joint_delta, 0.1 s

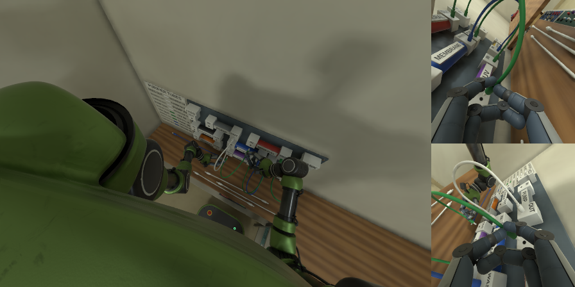R joints -14 -5 116 35 -106 -28, 442 37 1111, 32 86 -41, 54 19 82, 0, tips 0 -3 140, 12 9 143, -12 -22 98. L joints 27 7 52 39 -89 -92, 439 172 875, 35 -92 -16, -51 -4 -86, 0, tips 0 -7 140, 12 -19 147, -12 18 99. Torso joints 806. Base. Camera 90 33 1795, 43 24 -87, 49 -87 0

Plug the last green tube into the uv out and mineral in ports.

R505530475514477524500t500509496i500482490m500500500 L490519475507512512500t500482488i500531485m500503499 B500500500
